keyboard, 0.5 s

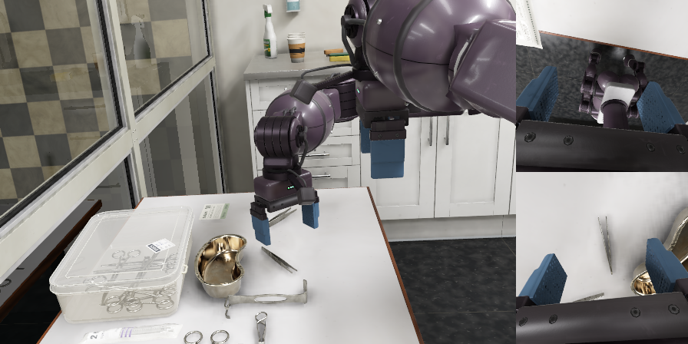R 20 420 879, 2 100 -2, -86 0 -51, 94. L 144 220 660, 0 100 0, 7 0 100, 94. Camera 505, -3 33 94, 100 8 0

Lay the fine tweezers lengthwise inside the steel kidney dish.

R> a4 f7 s4 i1 e1 j1
